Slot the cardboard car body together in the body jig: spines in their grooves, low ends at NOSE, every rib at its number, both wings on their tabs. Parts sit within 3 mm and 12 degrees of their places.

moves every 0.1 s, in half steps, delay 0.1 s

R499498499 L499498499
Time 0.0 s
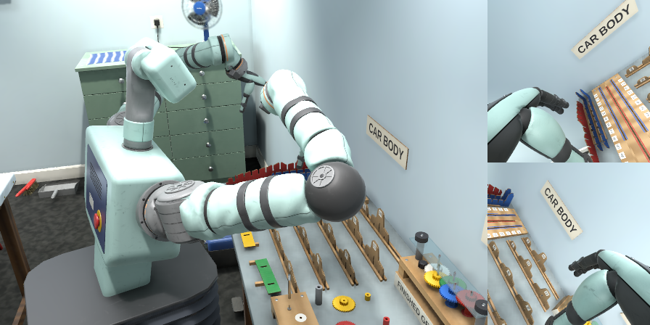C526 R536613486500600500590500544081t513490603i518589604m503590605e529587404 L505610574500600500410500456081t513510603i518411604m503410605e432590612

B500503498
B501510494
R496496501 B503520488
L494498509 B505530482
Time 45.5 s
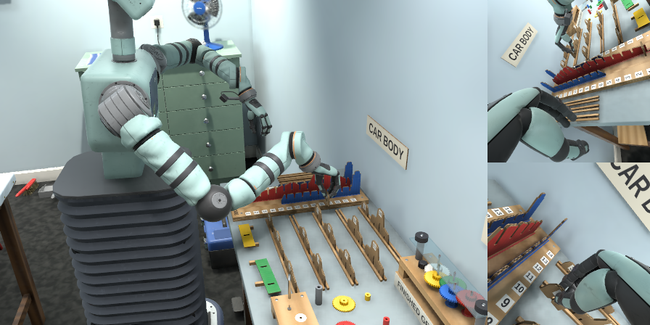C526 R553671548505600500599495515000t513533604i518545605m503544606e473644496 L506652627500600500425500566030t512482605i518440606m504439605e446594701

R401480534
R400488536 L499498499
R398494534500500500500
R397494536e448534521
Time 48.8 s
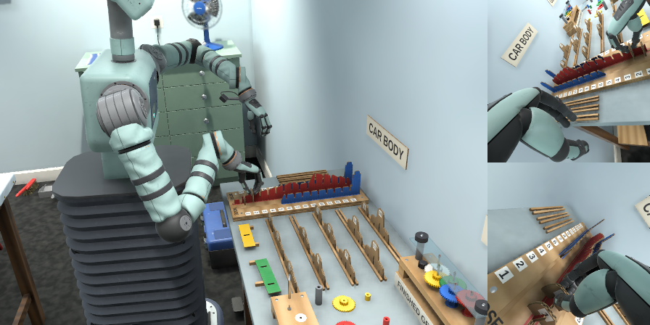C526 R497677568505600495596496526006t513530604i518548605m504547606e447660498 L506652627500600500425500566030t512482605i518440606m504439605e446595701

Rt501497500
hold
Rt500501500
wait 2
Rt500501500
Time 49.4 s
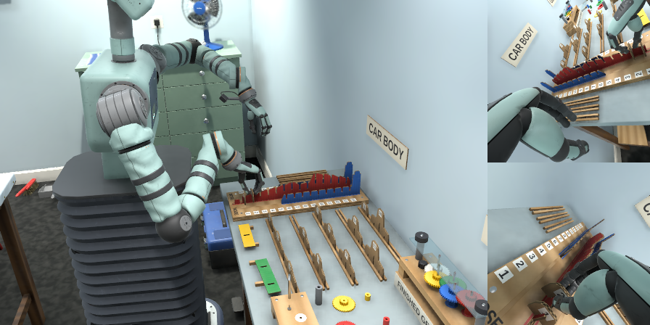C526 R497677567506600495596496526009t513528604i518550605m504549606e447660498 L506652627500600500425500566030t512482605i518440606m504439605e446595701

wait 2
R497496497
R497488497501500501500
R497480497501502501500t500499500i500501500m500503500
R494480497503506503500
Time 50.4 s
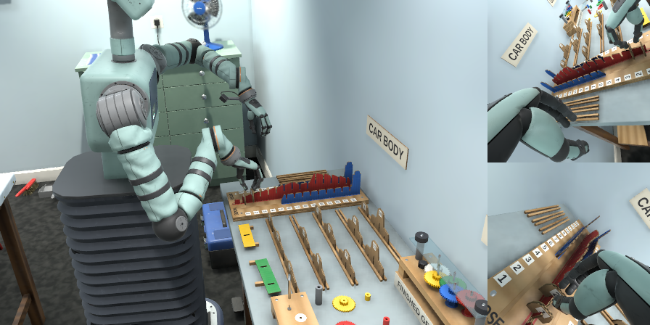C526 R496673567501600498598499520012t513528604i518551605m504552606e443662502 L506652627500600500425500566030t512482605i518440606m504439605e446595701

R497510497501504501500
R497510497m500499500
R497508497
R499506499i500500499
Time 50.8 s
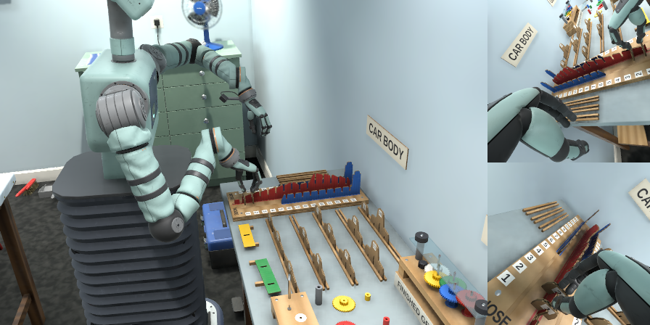C526 R495674567500600500599500516013t513527605i518552606m504553606e441662503 L506652627500600500425500566030t512482605i518440606m504439605e446595701

R497506497m500498499
hold
R496504499
hold
Ri500500501m500498500
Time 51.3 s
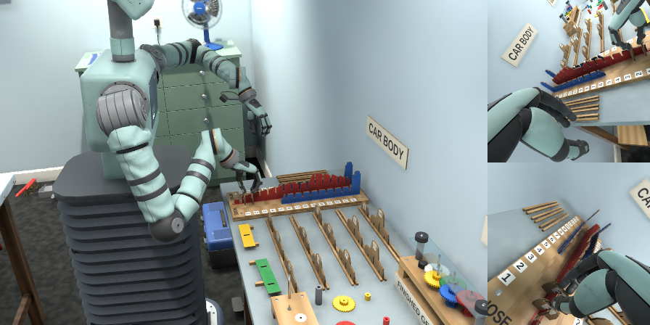C526 R495675567500600501599500516013t513526605i518552605m503553605e441662502 L506652627500600500425500566030t512482605i518440606m504439605e446595701

R500500497i500501501
R513488493
R534474489e528492506
R565474483m500501500e551482497
R590486477e565474486
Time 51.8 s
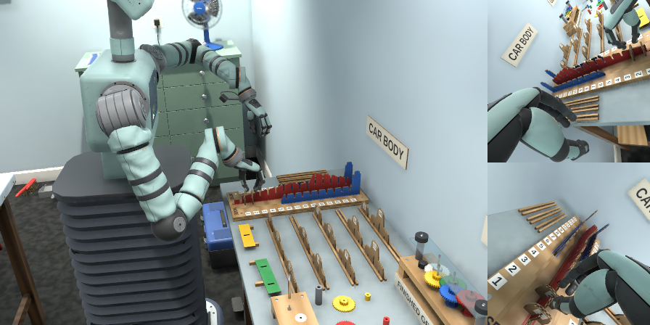C526 R499673566500600500599500516013t513526605i518552606m503551605e444661503 L506652627500600500425500566030t512482605i518440606m504439605e446595701

R602496474500500497500e568470480
R602500474e564466479
R602500474e562462480
R602500474501500496500
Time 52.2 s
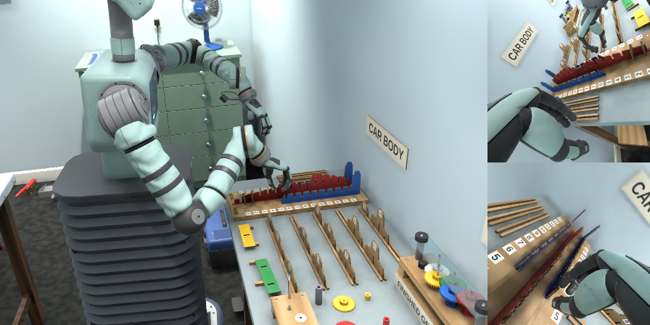C526 R520672561500600500599500516013t513526605i518552606m503552605e458655500 L506652627500600500425500566030t512482605i518440606m504439605e446595701

R602502471
R602502471
R602502474500500497500
R602502474
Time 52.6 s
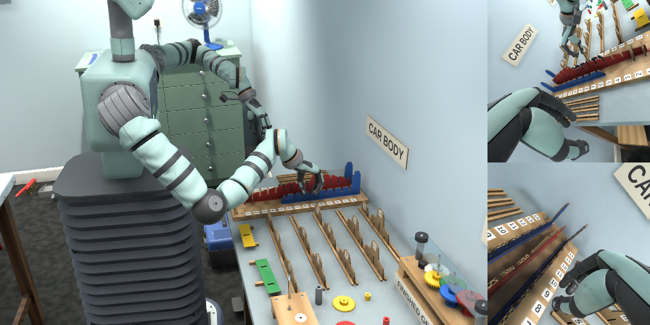C526 R544673556501600500599499516013t513526605i518552606m503552605e471646498 L506652627500600500425500566030t512482605i518440606m504439605e446594701

R602502474501500496500
R602502474
R592502476499500496500
R576502480499500496500
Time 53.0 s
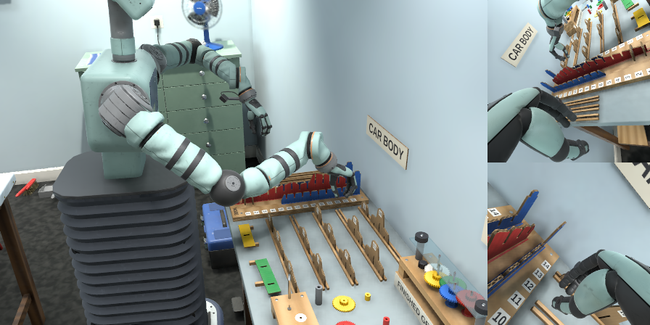C526 R567674551501600501599498516013t513526605i518552606m503552605e483635502 L506652627500600500425500566030t512482605i518440606m504439605e446594701

R554504486
R532504490
R514502494
R501500496
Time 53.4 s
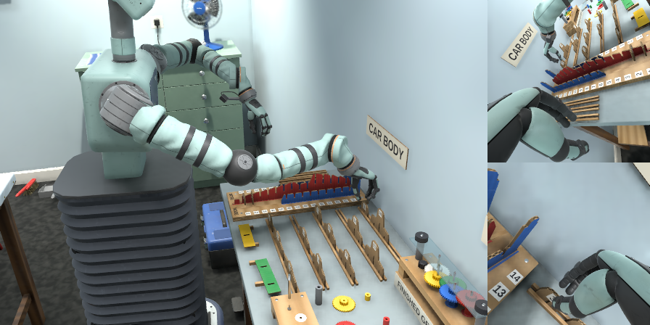C526 R579675548502600500599498516013t513526605i518552606m503552605e490626509 L506652627500600500425500566030t512482605i518440606m504439605e446594701

hold
hold
R499508499
R499520499
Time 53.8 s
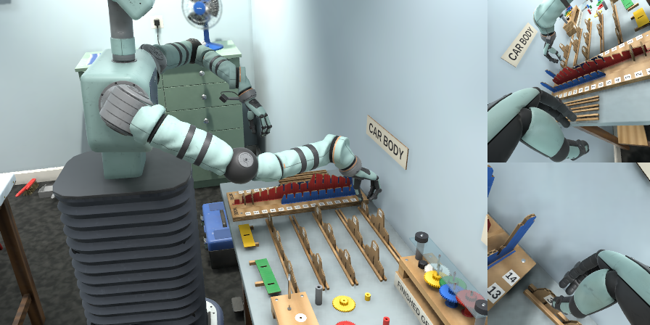C526 R581676547503600500599497516013t513526605i518552606m503552605e490626510 L506652627500600500425500566030t512482605i518440606m504439605e446594701

R497520500
R497516497t500504500i500496500m500498500
Rt500506500i500494500m500495500
Rt500506499i500494499
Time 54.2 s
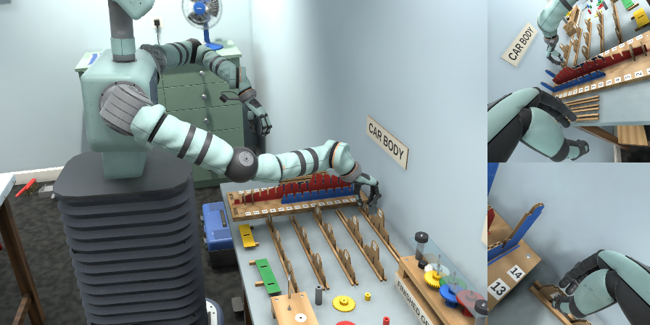C526 R581681547503600500599497516012t513527605i518552606m503552605e490626512 L506652627500600500425500566030t512482605i518440606m504439605e446594701

Rt500506499i500494499m500495500
Rt500505500i500495500m500495500
R497498500t500499500i500501500m500495500
Rt500503499i500498499m500500499
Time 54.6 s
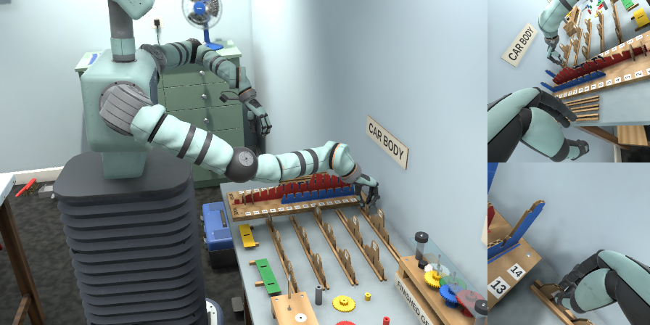C526 R581681547503600500599497516002t513532605i518546606m503546606e490626512 L506652627500600500425500566030t512482605i518440606m504439605e446594701

Rt501508497i500496498m500500499
R496494499t501513495i500493497m500499498
R487476501m500497499
R473456504501500499500i499493497m500496498
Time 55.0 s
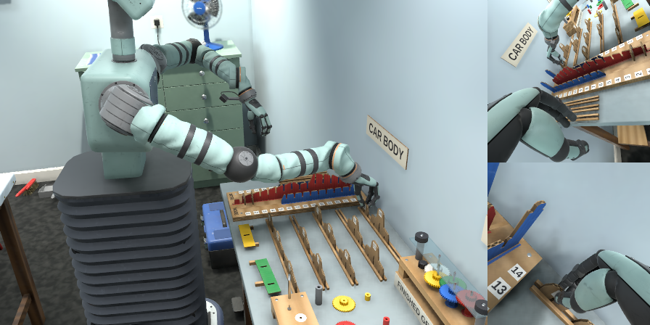C526 R581681547503600500599497516000t513533604i518546605m503547605e490626512 L506652627500600500425500566030t512482605i518440606m504439605e446594701

R443456512e476532453
R415466520
R403472524500500500500
R401472526
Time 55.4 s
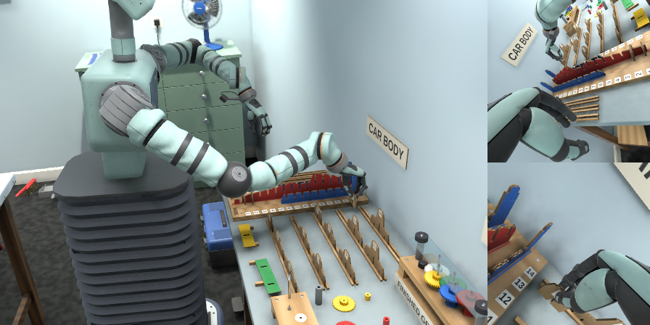C526 R572673550504600501599496516000t513534604i518546605m503546605e484634502 L506652627500600500425500566030t512482605i518440606m504439605e446594701

R401474526500500500500
R401474526
R401476529
R401478529e460532506
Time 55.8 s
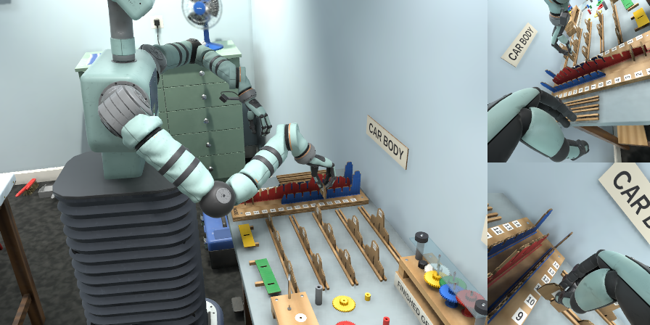C526 R551668555506600500599494515000t513534604i518546605m503546605e474644498 L506652627500600500425500566030t512482605i518440606m504439605e446594701

R401478526e460532509
R400482527501500501500
R400490527
R403498527
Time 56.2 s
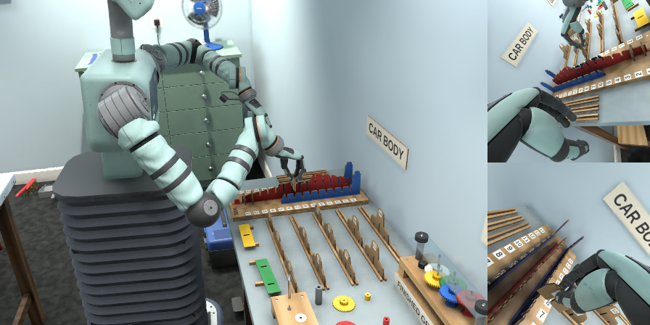C526 R526663562506600501599494515000t513534604i518546605m503546605e464652501 L506652627500600500425500566030t512482605i518440606m504439605e446595701

R411508524
R427514520500498500500e458520509
R451516513e473510499
R472518506e484506496
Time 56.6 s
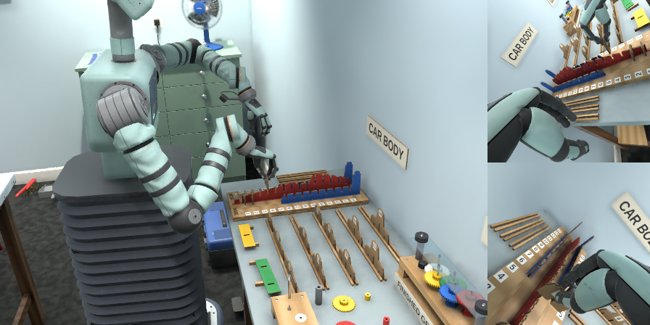C526 R507664567506600501599494516000t513534604i518546605m503546605e453659504 L506652627500600500425500566030t512482605i518440606m504439605e446594701

R487512501e494502497
hold
hold
hold
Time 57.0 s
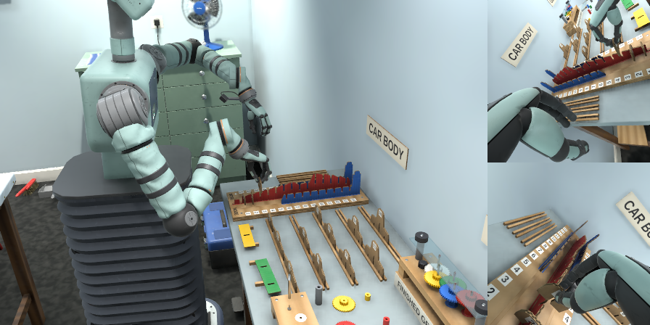C526 R504667568506600501599494516000t513534604i518546605m503546605e450659504 L506652627500600500425500566030t512482605i518440606m504439605e446595701

R497498500
R496502499499502499500
R497512497
R500522497
R499522499
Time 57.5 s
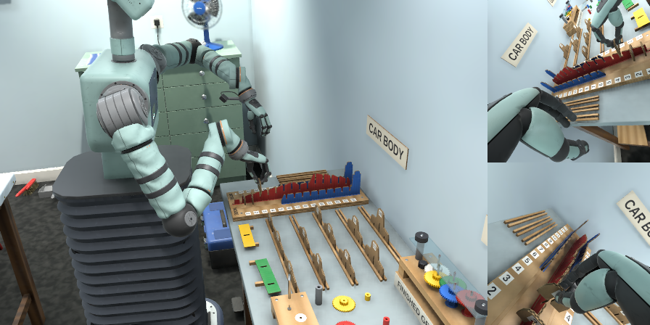C526 R504669568506600500599494515000t513534604i518546605m503546605e450659503 L506652627500600500425500566030t512482605i518440606m504439605e446594701

R499518499
R497516497
R497514497t501507498i499494498m501497499
R499510499t500503499i500498499m500499499
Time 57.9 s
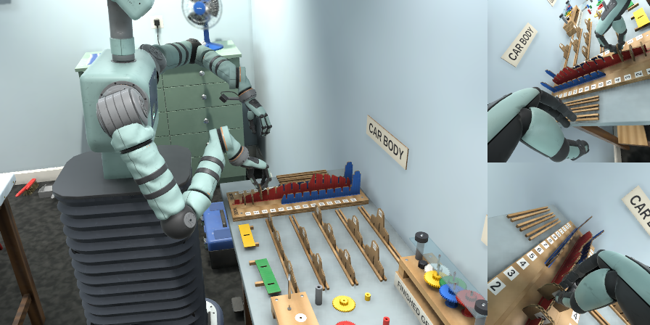C526 R504674568506600501599494515000t513534604i518545605m503546605e450659501 L506652627500600500425500566030t512482605i518440606m504439605e446595701

Rt500499500i500501500m500501500
R499500499t500499500
Rt500498500i500502500m500502500
Rt500498500i500503500m500503500
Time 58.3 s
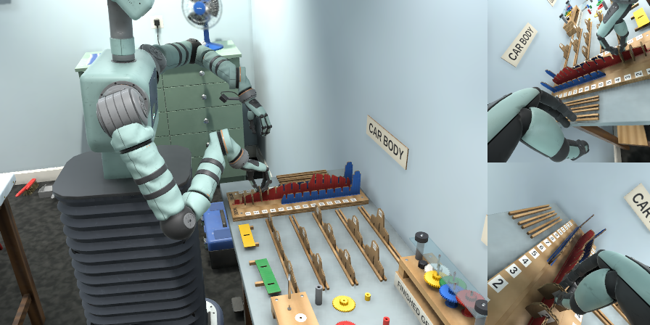C526 R504675568506600500599494515003t513532604i518547605m503547605e449659500 L506652627500600500425500566030t512482605i518440606m504439605e446595701

Rt500497500i500504500m500504500
Rt500497500
R499496499t500497500i500502500
R499488499
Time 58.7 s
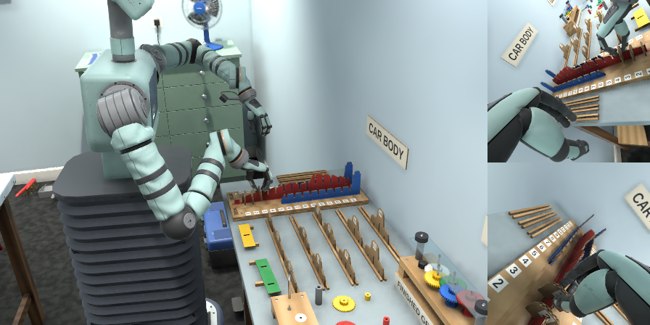C526 R504675568506600501599494515009t512529604i518550605m503551605e449659500 L506652627500600500425500566030t512482605i518440606m504439605e446595701

R497480497499500501500i500501500e507498507
R494480497499500504500
R492484497500500506500
R489490497499500507500
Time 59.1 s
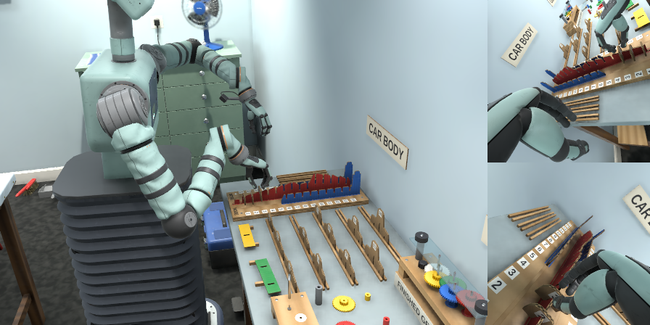C526 R503672568505600500599495515012t512527604i518552605m503551605e450659502 L506652627500600500425500566030t512482605i518440606m504439605e446594701

R487496499500500508500
R492504497500500506500
R496510496
R497510497m500501501
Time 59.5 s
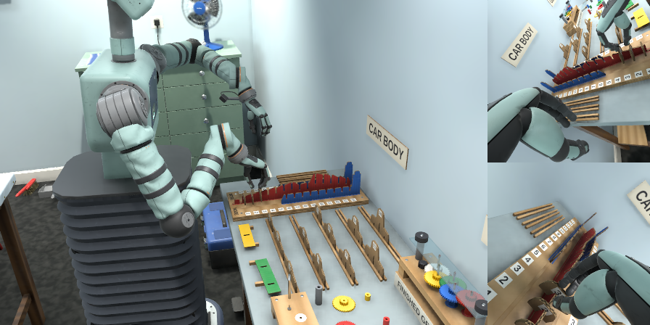C526 R501672568499600500599501515012t512527604i518552605m503551605e448660504 L506652627500600500425500566030t512482605i518440606m504439605e446594701

R499510499
R499506499
R499504499
Rm501502501
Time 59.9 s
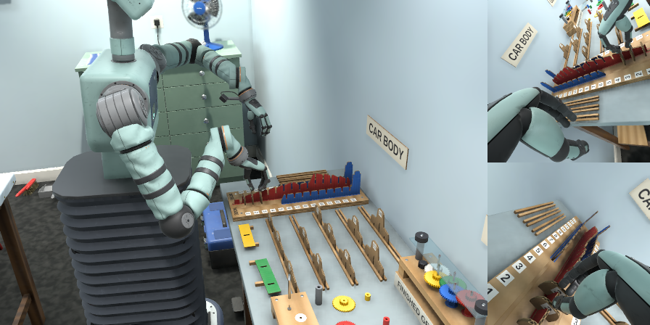C526 R501674568500600500599500515012t512527604i518552605m503551604e448660503 L506652627500600500425500566030t512482605i518440606m504439605e446594701

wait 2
Rm500503502
R499494493t500499500m500504502
R501480482i500501501
R508478460501500499500
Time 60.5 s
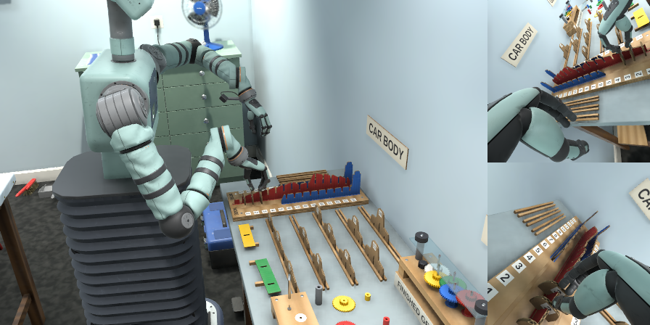C526 R501674567500600500599501515012t512527604i518552605m504552605e448660503 L506652627500600500425500566030t512482605i518440606m504439605e446595701

R514488432500500497500m500499500e500488438
R519498412500500497500m500498499
R522504409500500497500
R521506416501500496500i500500499
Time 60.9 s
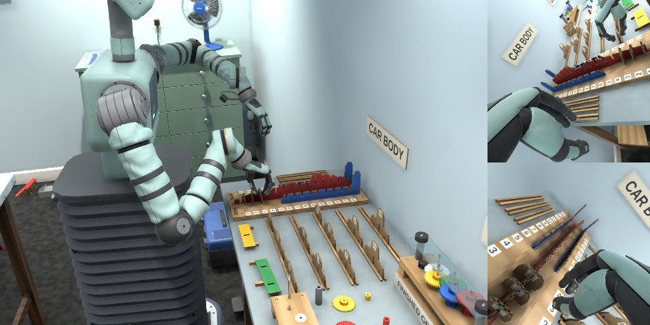C526 R504671557501600500599499515014t512526604i518553606m504553606e447658491 L506652627500600500425500566030t512482605i518440606m504439605e446594701

R517506429
R513508445500500497500e490474445
R507508465
R503506480
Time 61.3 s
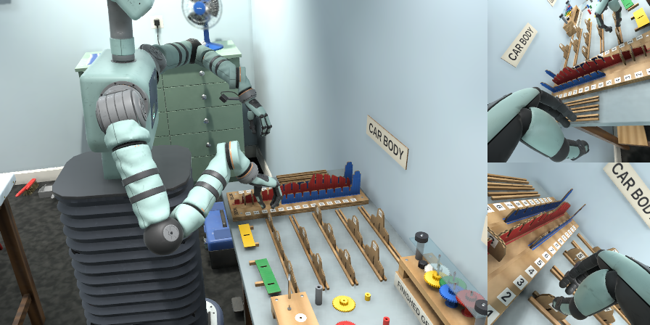C526 R509673540503600501599497516013t512526604i518552605m504552605e444652475 L506652627500600500425500566030t512482605i518440606m504439605e446594701

R500502492
hold
hold
R499510501
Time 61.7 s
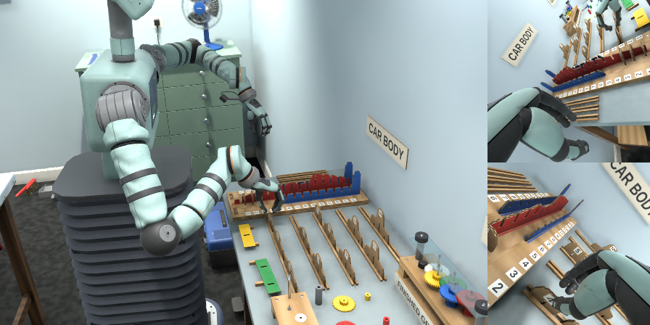C526 R510675536503600501599497516013t512526604i518552605m504552605e443651473 L506652627500600500425500566030t512482605i518440606m504439605e446594701

R500520500
R500520500
R500516500t500502500i500498500m499497500
R499508501t500504500i500496500m499495500
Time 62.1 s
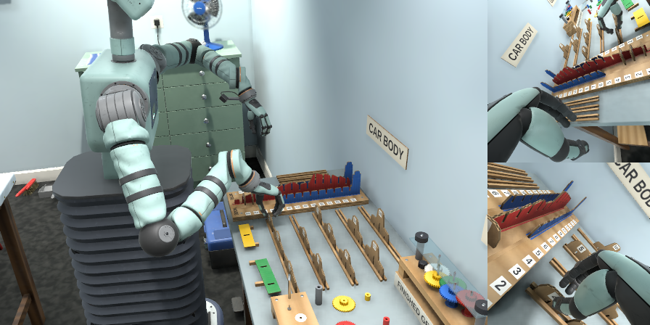C526 R510678536503600500599497516013t512526604i518552605m504552605e442651473 L506652627500600500425500566030t512482605i518440606m504439605e446594701

R497500500500502500500t500504500m500495500
Rt500504500i500496500m500495500
R499498499500498500500t500504500i500496500m500495500
Rt500504500i500496500m500495500
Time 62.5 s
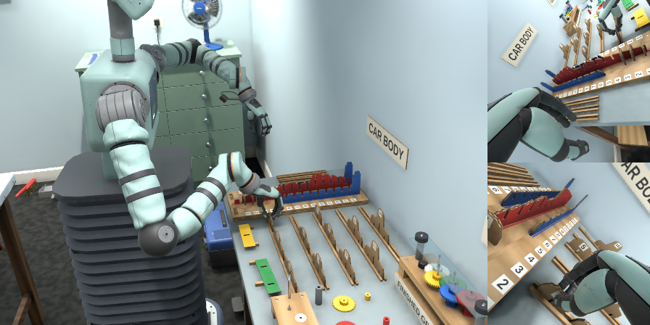C526 R510680536503600500599497515005t513530604i518548605m503547605e442651473 L506652627500600500425500566030t512482605i518440606m504439605e446594701

Rt500499500i500495500m500500499
Rt500501499m500498499
R499494501t501506498i500499499m500497499
R499474507t501512497i499497498m501495499
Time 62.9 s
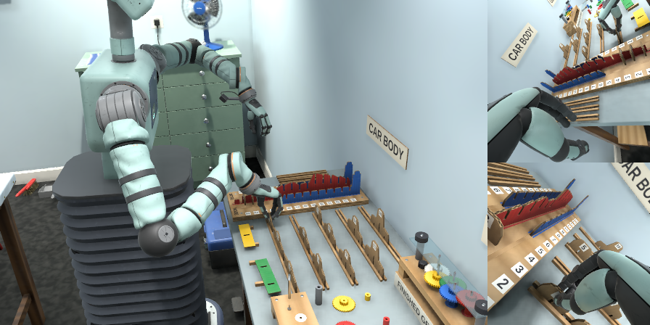C526 R510680536503600500599497516002t512530605i518544606m503545605e442651473 L506652627500600500425500566030t512482605i518440606m504439605e446594701

R499454518t501514496i499496497m501495498
R499448547t501512496i499494497
R499450578500500497500i500493497m500495497
R500454593e546522593
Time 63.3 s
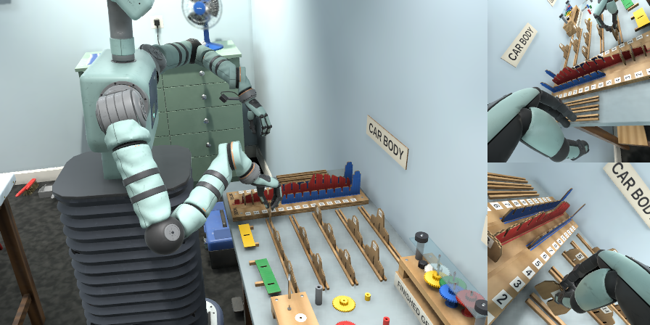C526 R510672542503600500599497516000t513533604i517546605m504544606e446653479 L506652626500600500425500566030t512482605i518440606m504439605e446594701

R500458593e543514596
R499468583501500499500e533508589
R499480572e523504571
R497498548e514500542
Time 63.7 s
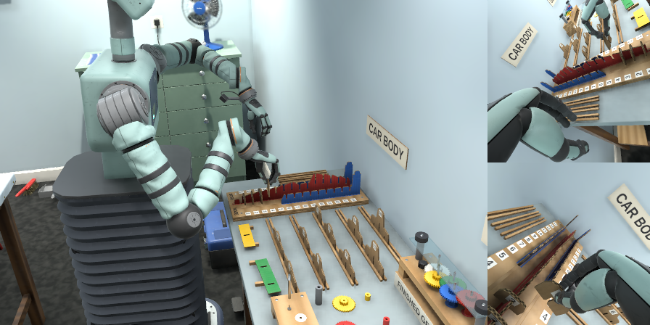C526 R510664562505600501599495516000t513533604i518546605m503544606e455657500 L506652627500600500425500566030t512482605i518440606m504439605e446594701

R499510524e506498514
R499508507e503498500
Re503498497
hold
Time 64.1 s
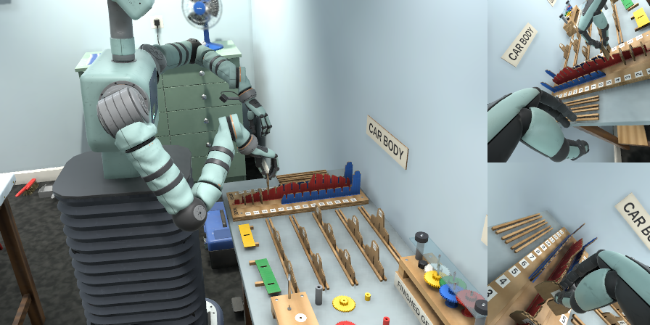C526 R510665569505600501599495516000t513533604i518546605m503544606e456657505 L506652627500600500425500566030t512482605i518440606m504439605e446594701

hold
R499498499497496497500
R499500499494492497500
R497500497496490499500
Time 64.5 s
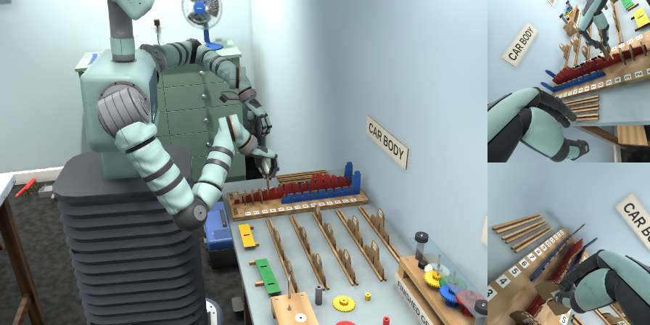C526 R510665569505600501599495516000t513533604i518546605m503544606e457657505 L506652627500600500425500566030t512482605i518440606m504439605e446594701

R497500497496488499500
R499500499496488499500
R499502499496492499500
R499512499t500510496m500494497
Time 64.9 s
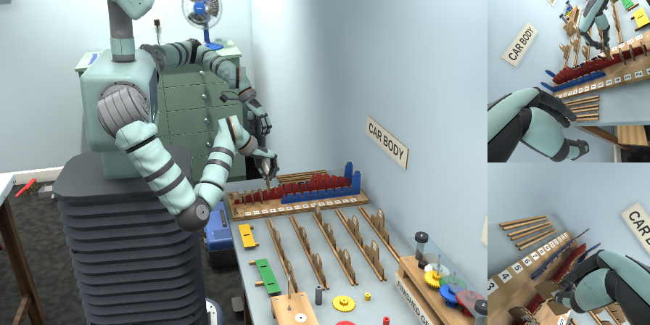C526 R510666569507600497597494525000t513533604i518546605m503544606e459655502 L506652627500600500425500566030t512482605i518440606m504439605e446594701

R499524499
R497526497
R497522497
R497518497
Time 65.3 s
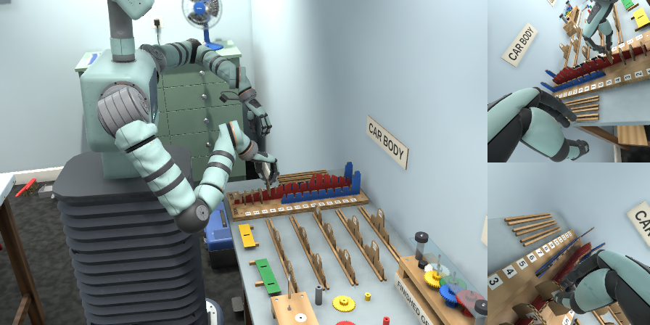C526 R510670569508600496596494527000t513533604i518545605m503543605e458655500 L506652627500600500425500566030t512482605i518440606m504439605e446594701

R499514499t500508497i499495498m501496498
R499510499t500503499i500499499m500499499
R499506499t500499500i500501500m500501500
Rt500499500i500501500m500502500
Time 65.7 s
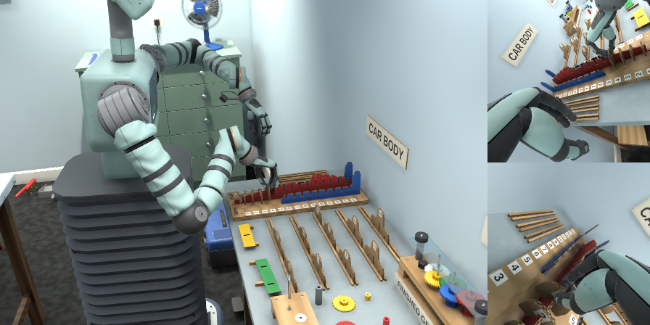C526 R510674569507600496596494527000t513532604i518546605m503544605e458655499 L506652627500600500425500566030t512482605i518440606m504439605e446594701

Rt500498500i500502500m500502500
Rt500498500i500503500m500502500
Rt500496500i500505500m500506500
Rt500497500i500503500m500506500
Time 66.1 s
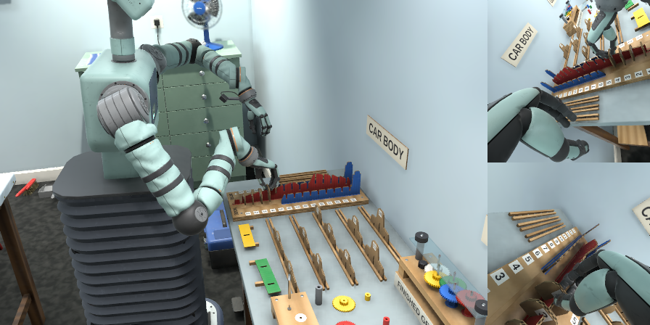C526 R510674569507600496596494527005t513530604i518548605m503546605e458655499 L506652627500600500425500566030t512482605i518440606m504439605e446594701

hold
R497488497i500501501m501502500
R497480497501502501500e506498503
R494480497503506503500
